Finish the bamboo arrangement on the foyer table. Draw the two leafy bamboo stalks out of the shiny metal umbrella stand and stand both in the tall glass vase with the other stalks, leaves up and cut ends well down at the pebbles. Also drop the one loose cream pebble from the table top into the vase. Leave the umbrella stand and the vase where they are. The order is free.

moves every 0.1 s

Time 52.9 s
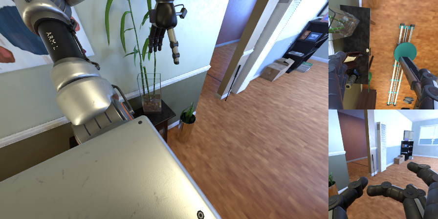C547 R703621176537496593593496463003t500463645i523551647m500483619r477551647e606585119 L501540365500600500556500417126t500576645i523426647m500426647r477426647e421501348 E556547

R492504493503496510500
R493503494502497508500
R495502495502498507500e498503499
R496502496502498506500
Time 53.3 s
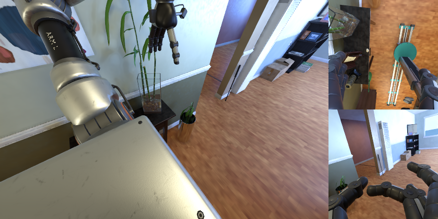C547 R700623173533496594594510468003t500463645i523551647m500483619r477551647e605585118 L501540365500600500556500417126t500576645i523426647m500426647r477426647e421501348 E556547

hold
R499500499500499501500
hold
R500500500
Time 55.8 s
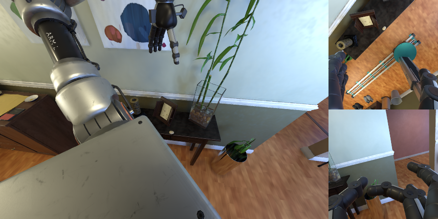C547 R699623173531497595594513470003t500463645i523551647m500483619r477551647e600586115 L501540365500600500556500417126t500576645i523426647m500426647r477426647e424501351 E556547

B524478582
B523477581
B521476580
B519475579
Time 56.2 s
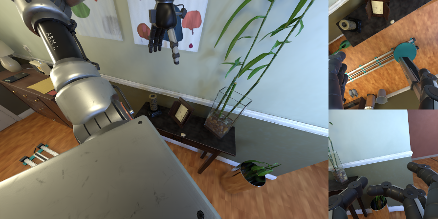C547 R699623173531497595594513470003t500463645i523551647m500483619r477551647e605586118 L501541365500600500556500417126t500576645i523426647m500426647r477426647e421501348 E556547

B517475577
B515476574
B512477570
B509478567
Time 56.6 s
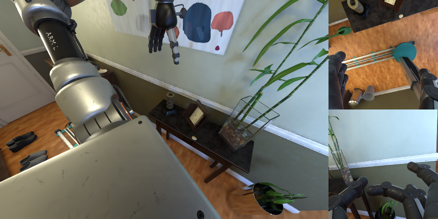C547 R699623173531497595594513470003t500463645i523551647m500483619r477551647e601586116 L501541365500600500556500417126t500576645i523426647m500426647r477426647e423501351 E556547

B508479563
B506480558
B504482553
B504485547
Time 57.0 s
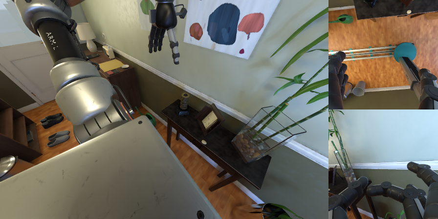C547 R699623173531497595594513470003t500463645i523551647m500483619r477551647e603586117 L501540365500600500556500417126t500576645i523426647m500426647r477426647e423501350 E556547

B503487541
B501489535
B501491529
B501493523
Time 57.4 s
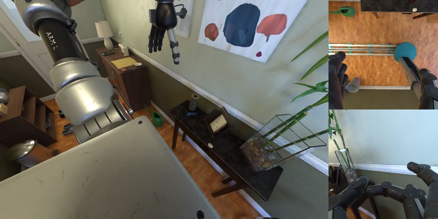C547 R699623173531497595594513469003t500463645i523551647m500483619r477551647e604585118 L501540365500600500556500417126t500576645i523426647m500426647r477426647e422501349 E556547

B500495516
B500498509
hold
hold
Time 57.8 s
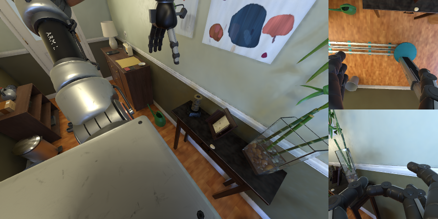C547 R699623173531497595594513469003t500463645i523551647m500483619r477551647e605585118 L501540365500600500556500417126t500576645i523426647m500426647r477426647e421501348 E556547

hold
hold
hold
E496498
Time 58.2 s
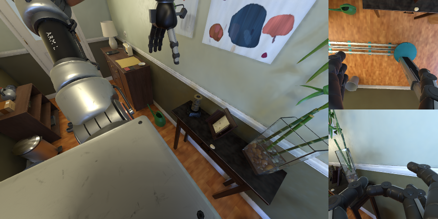C547 R699623173531497595594513469003t500463645i523551647m500483619r477551647e605585119 L501540365500600500556500417126t500576645i523426647m500426647r477426647e421501348 E556547

E478492
E450481
E418468
E388457
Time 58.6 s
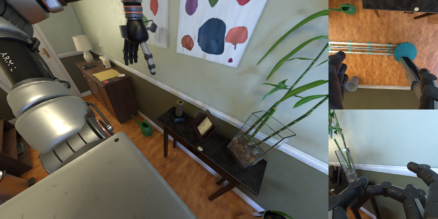C541 R707625221508497600599513493003t500463645i523551647m500483619r477551647e629587145 L469542360500600500574500433126t500576645i523426647m500426647r477426647e395503325 E542541

E367449
E355444
E354444
E363448
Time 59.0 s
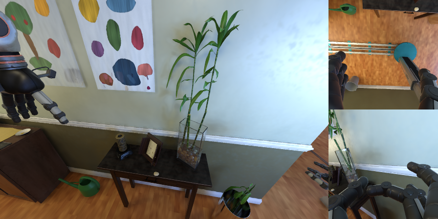C528 R672631342448497585584513552003t500463645i523551647m500483619r477551647e653593235 L397548314500600500599500489126t500576645i523426647m500426647r477426647e359508243 E506527

E384456
E413467
E447480
hold
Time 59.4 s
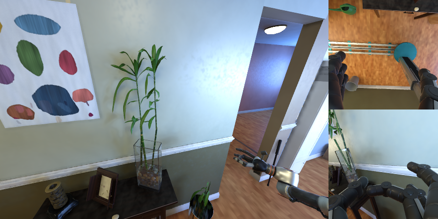C520 R618634395420497560560513579003t500463645i523551647m500483619r477551647e639596289 L372551271500600500597500526126t500576645i523426647m500426647r477426647e362512190 E485519

hold
hold
hold
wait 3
R500502500 L500502500
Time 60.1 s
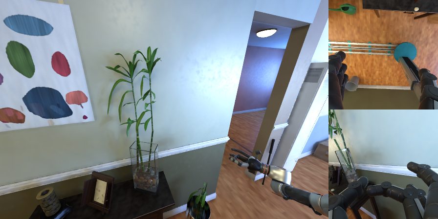C519 R615634398419497559558513580003t500463645i523551647m500483619r477551647e638596292 L371552268500600500596500528126t500576645i523426647m500426647r477426647e363512187 E484519

R500506500e500506500 L500506500e500506500
R500511500e501511500 L500511500e500511500
R500515500e501515500 L500514500e501515500
R500518500e500518500 L500518500e500518500
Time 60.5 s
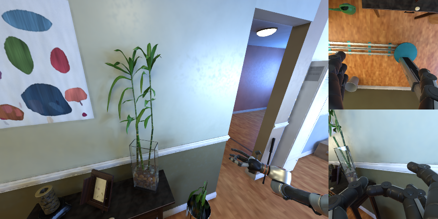C519 R615634398419497559558513580003t500463645i523551647m500483619r477551647e638595292 L371552268500600500596500528126t500576645i523426647m500426647r477426647e363511187 E484519

R500522500e499522501 L500522500e499521500
R500525500e497525502 L500526500e498523500
R500523500e498523501 L500523500e499522500
R500519500e500519500 L500519500e500520500
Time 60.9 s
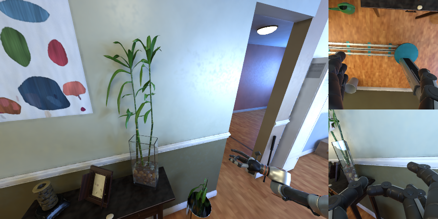C519 R615636398419497559558513580003t500463645i523551647m500483619r477551647e637598292 L371553268500600500596500528126t500576645i523426647m500426647r477426647e362513187 E484519

R500519500e500518500 L500519500e500519500
R501518500e500518500 L500518500e500518500
R500519500e500519500 L500519500e500519500
R500519500e500519500 L500519500e500519500
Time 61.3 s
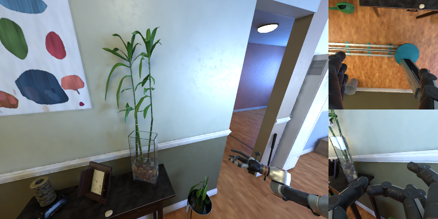C519 R615636398419497559558513580003t500463645i523551647m500483619r477551647e637598292 L371553268500600500596500528126t500576645i523426647m500426647r477426647e362513187 E484519

R500518501e500518500 L500518500e501519500
R500519500e500519500 L500519500e501520500
R500520500e500520500 L500520500e500520500
R500521500e500520500 L500521500e500520500
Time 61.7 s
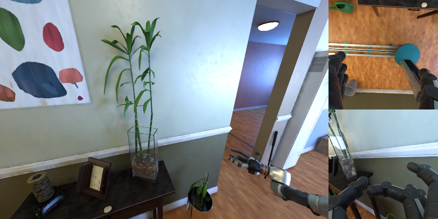C519 R615636398419497559558513580003t500463645i523551647m500483619r477551647e637598292 L371553268500600500596500528126t500576645i523426647m500426647r477426647e362513187 E484519

R500520500e500520500 L500520500e500520500
R500520500e500520500 L500520500e500520500
R500519500e500519500 L500519500e500519500
R500518500e501518500 L500518500e500519500
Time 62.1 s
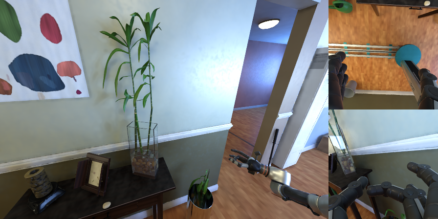C519 R615636398419497559558513580003t500463645i523551647m500483619r477551647e637597292 L371553268500600500596500528126t500576645i523426647m500426647r477426647e362512187 E484519

R500519500e501519499 L500518500e500519500
R500521500e499521500 L500521500e500520500
R500519500e500520500 L500520500e500519500
R500519500e500519500 L500519500e500519500
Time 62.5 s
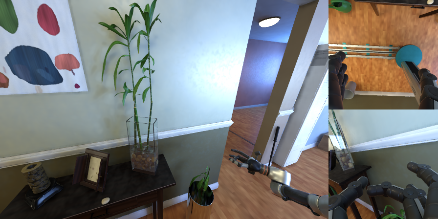C519 R615636398419497559558513580003t500463645i523551647m500483619r477551647e637598292 L371553268500600500596500528126t500576645i523426647m500426647r477426647e362513187 E484519

R500518500e501518500 L500518500e500519500
R500519500e500519500 L500519500e500520500
R500519500e500519500 L500519500e500519500
R500519500e500519500 L500519500e500519500
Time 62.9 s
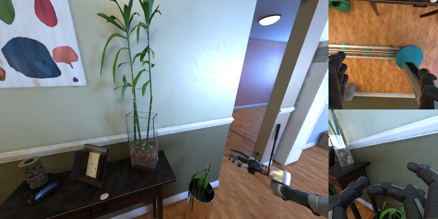C519 R615636398419497559558513580003t500463645i523551647m500483619r477551647e637598292 L371553268500600500596500528126t500576645i523426647m500426647r477426647e362513187 E484519

R500517500e501518499 L500517500e501518500
R500514500e503515498 L500514500e502517500
R501510500e503511499 L500510500e502513500
R500506500 L500506500
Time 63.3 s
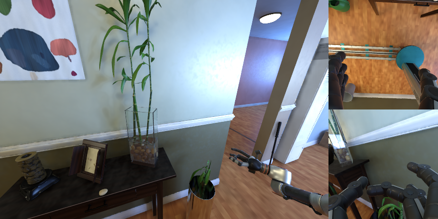C519 R615634398419497559558513580003t500463645i523551647m500483619r477551647e638596292 L371551268500600500596500528126t500576645i523426647m500426647r477426647e363511187 E484519

L500502500
hold
hold
hold
R500502500 L500502500
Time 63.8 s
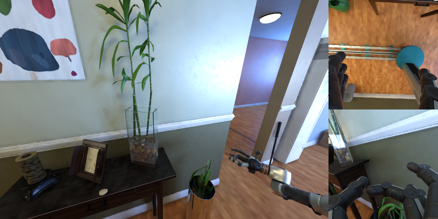C519 R615634398419497559558513580003t500463645i523551647m500483619r477551647e638597292 L371552268500600500596500528126t500576645i523426647m500426647r477426647e363512187 E484519

R500506500e500506500 L500506500e500506500
R500511500e501511499 L500511500e501512500
R500515500e501515499 L500515500e501516500
R500518500e500519500 L500518500e500518500
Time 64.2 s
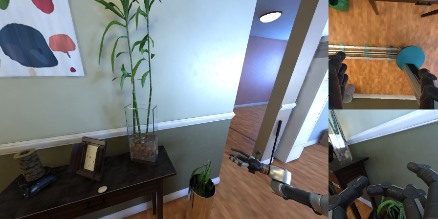C519 R615634398419497559558513580003t500463645i523551647m500483619r477551647e638595292 L371552268500600500596500528126t500576645i523426647m500426647r477426647e363511187 E484519

R500522500e498522501 L500522500e499521500
R500526500e497525502 L500526500e498523500
R500523500e498523501 L500524500e499522500
R500520500e500519500 L500520500e500520500
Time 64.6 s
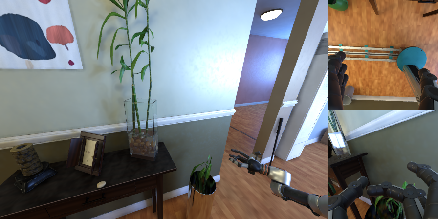C519 R615636397419497559558513580003t500463645i523551647m500483619r477551647e637597292 L371553268500600500596500528126t500576645i523426647m500426647r477426647e362512187 E484519

R500519500e500519500 L500519500e500519500
R500520500e500520500 L500520500e500519500
R500519500e500519500 L500519500e500519500
R500518500e500518500 L501518500e500519500
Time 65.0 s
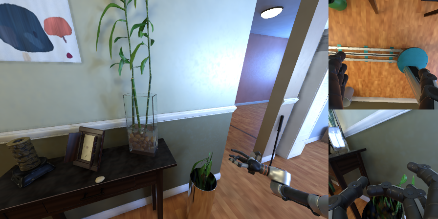C519 R615636398419497559558513580003t500463645i523551647m500483619r477551647e637597292 L371553268500600500596500528126t500576645i523426647m500426647r477426647e362512187 E484519

R501519500e500519501 L500519500e500519500
R501519500e500519500 L500519500e500520500
R500519500e501519500 L500519500e500519500
R500520500e500520500 L500520500e500520500
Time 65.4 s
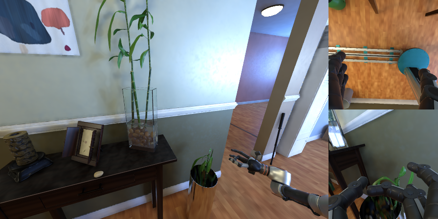C519 R615636398419497559558513580003t500463645i523551647m500483619r477551647e637597292 L371553268500600500596500528126t500576645i523426647m500426647r477426647e362512187 E484519

R500520500e500520500 L500520500e500520500
R500520500e500520500 L500520500e500520500
R500519500e500519500 L500519500e500519500
R500518500e500519500 L500518500e500519500
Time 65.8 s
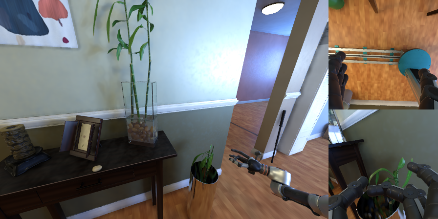C519 R615636398419497559558513580003t500463645i523551647m500483619r477551647e637597292 L371553268500600500596500528126t500576645i523426647m500426647r477426647e362512187 E484519

R500519500e500519500 L500519500e500519500
R500520500e500520500 L500520500e500519500
R500520500e500519500 L500520500e500519500
R500519500e500519500 L500519500e500519500
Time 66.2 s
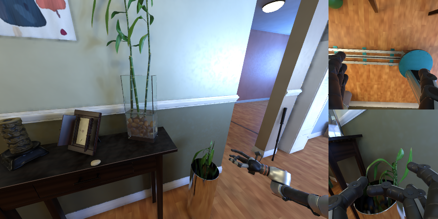C519 R615636398419497559558513580003t500463645i523551647m500483619r477551647e637597292 L371553268500600500596500528126t500576645i523426647m500426647r477426647e362512187 E484519

R500518500e500519500 L500519500e500519500
R500519500e500519500 L500518500e500519500
R500519500e500519500 L500518500e500519500
R500519500e500518500 L500519500e500519500
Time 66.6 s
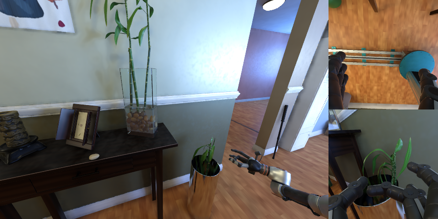C519 R615636398419497559558513580003t500463645i523551647m500483619r477551647e637597292 L371553268500600500596500528126t500576645i523426647m500426647r477426647e362512187 E484519

R500518500e501517500 L500518500e501518500
R500514500e503516499 L500515500e502517500
R500510500e503512498 L500510500e502514500
R500506500e501507499 L500506500e501508500
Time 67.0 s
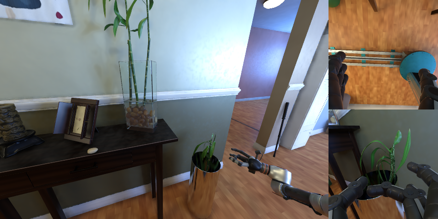C519 R615634398419497559558513580003t500463645i523551647m500483619r477551647e638596292 L371551268500600500596500528126t500576645i523426647m500426647r477426647e363511187 E484519

hold
hold
R490502507
R480504514499499500500
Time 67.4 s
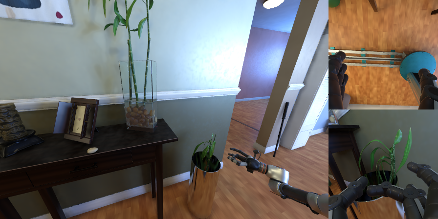C519 R612634400419497559558513581003t500463645i523551647m500483619r477551647e637597292 L371551268500600500596500528126t500576645i523426647m500426647r477426647e363512187 E484519

R475504518
R473504519499499500500
R473504519
R473504519499499500500
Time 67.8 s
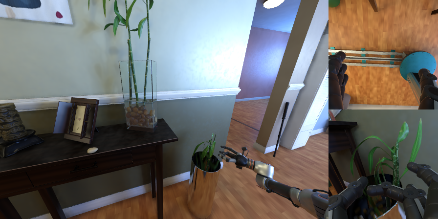C519 R600636408418498557556514581003t500463645i523551647m500483619r477551647e631601299 L371551268500600500596500528126t500576645i523426647m500426647r477426647e363512187 E484519

R475503517
R479502515
R483501512500500500500
R485500511
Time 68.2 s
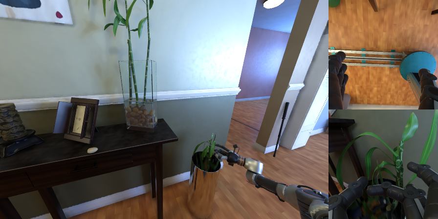C519 R592637414418498557556515582003t500463645i523551647m500483619r477551647e625604304 L371552268500600500596500528126t500576645i523426647m500426647r477426647e363512187 E484519

R487500509
R490500507
R494500504
hold
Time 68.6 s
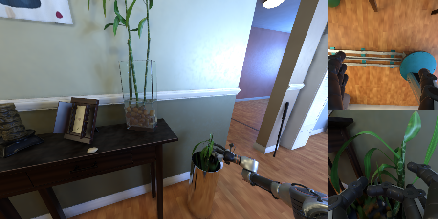C519 R587637417418498557556515582003t500463645i523551647m500483619r477551647e622605307 L371552268500600500596500528126t500576645i523426647m500426647r477426647e363512187 E484519

hold
hold
Ri500485500r500485500
Ri500488501r500488501
Ri500485500r500485500
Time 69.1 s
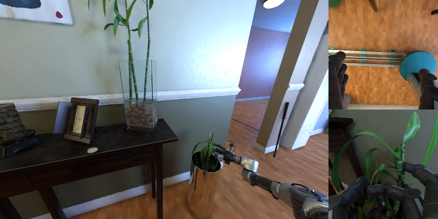C519 R587637417418498557556515582003t500463645i523542647m500483619r477542647e622605307 L371552268500600500596500528126t500576645i523426647m500426647r477426647e363512187 E484519

Ri500485498r500485498
Ri500485498r500485498
Ri500485497r500485497
Ri500486496r500486496
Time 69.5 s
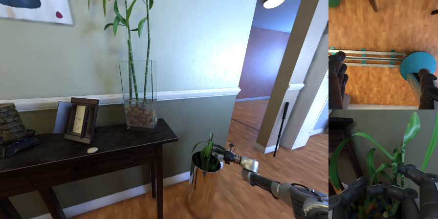C519 R587637417418498557556515582003t500463645i523524645m500483619r477524645e622605307 L371552268500600500596500528126t500576645i523426647m500426647r477426647e363512187 E484519

Ri500486496r500486496
Ri500486495r500486495
Ri500487494r500487494
Ri500487494r500487494
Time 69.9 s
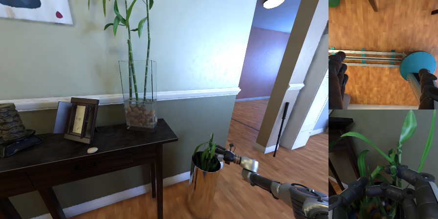C519 R587637417418498557556515582000t500463645i523510640m500481617r477510640e622605307 L371552268500600500596500528126t500576645i523426647m500426647r477426647e363512187 E484519

Ri500487493m500502502r500487493
Rt500499501i500487493m500505505r500487493
Ri500488493m500509509r500488493
Rt500501501i500488493m500509510r500488493
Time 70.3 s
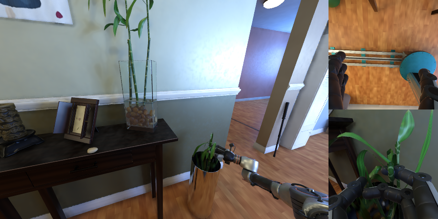C519 R587637417418498557556515582000t500461645i523506638m500478614r477505638e622605307 L371552268500600500596500528126t500576645i523426647m500426647r477426647e363512187 E484519

R500498500t500503500i500488492r500488492 L500498500
R500494500e500493501 L500494500e500494500
R500489500e499488501 L500490500e500489500
R500486500e499486501 L500487499e500486500
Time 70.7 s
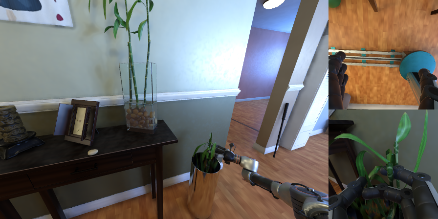C519 R587636417418498557556515582000t500461645i523504638m500478614r477505638e622606307 L371551268500600500596500528126t500576645i523426647m500426647r477426647e363512187 E484519

R500483500e499483501 L500483499e500484500
R500479500e500479500 L500479500e500480500
R500476499e502477499 L500477500e501477500
R500474499e503476499 L500474500e502476501
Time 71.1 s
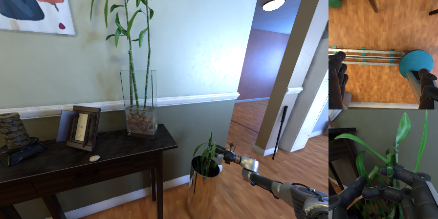C519 R587636417418498557556515582000t500461645i523504638m500478614r477505638e623606306 L372551268500600500596500528126t500576645i523426647m500426647r477426647e363513187 E484519

R500475500e502477500 L500475500e501477500
R499477500e500478500 L500478500e500479500
R499477500e500478500 L500478500e500479500
R500478500e500478501 L500479500e500478500
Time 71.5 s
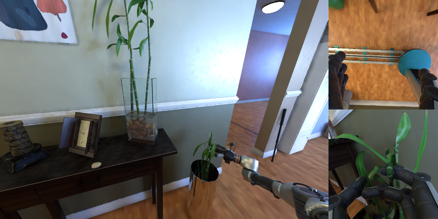C519 R587635417418498557556515582000t500461645i523504638m500478614r477505638e623605306 L371550268500600500596500528126t500576645i523426647m500426647r477426647e363512187 E484519

R501478500e500479501 L500479500e500479500
R500478500e500479500 L500479500e500479500
R500478499e500478500 L500479500e500479500
R500478499e500478500 L500478499e500478500
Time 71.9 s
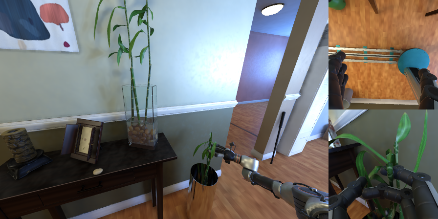C519 R587635417418498557556515582000t500461645i523504638m500478614r477505638e623604306 L371550268500600500596500528126t500576645i523426647m500426647r477426647e363511187 E484519

R500478500e500478501 L500478499e501478500
R500479500e499479501 L500479500e500479500
R500479500e499479501 L500479500e500479500
R500478500e500478501 L500478500e500478500
